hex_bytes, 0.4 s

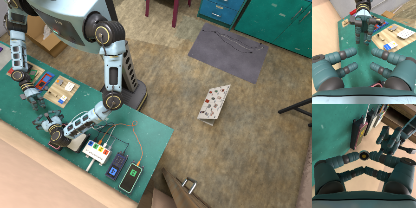R -650 872 263, 52 29 -80, 55 -83 6, 16, tips 19 -16 108, 19 16 109, -19 6 107, -19 -6 107. L -602 844 228, -70 36 61, 71 37 60, 26, tips 19 21 109, 19 -21 109, -19 -21 109, -19 20 109. Base. Camera 1774, -1 95 32, 100 1 0

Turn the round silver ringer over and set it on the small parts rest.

951741702C06A527FEFDF80080080080080080080080080080080080085792F47B8CF80F45BC44800800800800800800800800800800800800800800800
